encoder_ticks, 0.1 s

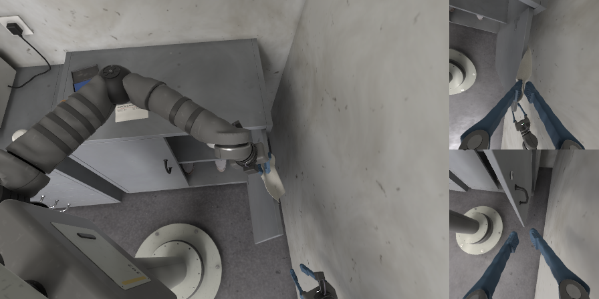R joints 64 76 -128 88 -19 24 53, 353 -450 643, 27 47 -84, 87 -50 0, 27. L joints 84 10 -91 98 -137 83 -71, 517 -140 944, 29 -32 -90, 59 -68 43, 2. Camera 240 -189 1707, 31 23 -92, 58 -81 0
2780,2911,597,3051,1829,2316,2652,27,3004,2157,1016,3160,490,2989,1237,2

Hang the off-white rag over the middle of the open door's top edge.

2781,2911,596,3052,1828,2314,2654,27,2968,2227,983,3268,436,2978,1292,5
